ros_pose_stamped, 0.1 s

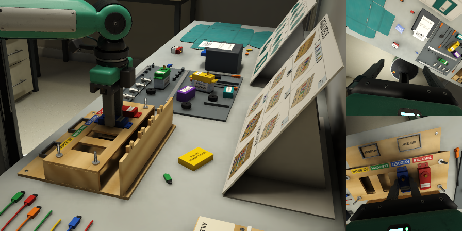R 411 -543 64, 0 -1 -100, 29 96 -1, 28. L 562 111 319, 0 0 -100, 0 -100 0, 110. Base. Camera 526 -1298 431, 2 90 -43, 100 0 3
right_pose: {position: {x: 0.4113, y: -0.5432, z: 0.0641}, orientation: {x: -0.148, y: -0.989, z: 0.003, w: 0.001}}
right_gripper: {position: 0.0282}
left_pose: {position: {x: 0.5623, y: 0.1109, z: 0.3189}, orientation: {x: -1.000, y: 0.000, z: 0.001, w: 0.001}}
left_gripper: {position: 0.1100}
base: {forward: 0.0000, left: 0.0000, turn_left: 0.000}

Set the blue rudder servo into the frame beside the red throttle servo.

right_pose: {position: {x: 0.4107, y: -0.5437, z: 0.0629}, orientation: {x: -0.147, y: -0.989, z: 0.004, w: 0.001}}
right_gripper: {position: 0.0432}
left_pose: {position: {x: 0.5623, y: 0.1106, z: 0.3189}, orientation: {x: -1.000, y: 0.000, z: 0.001, w: 0.000}}
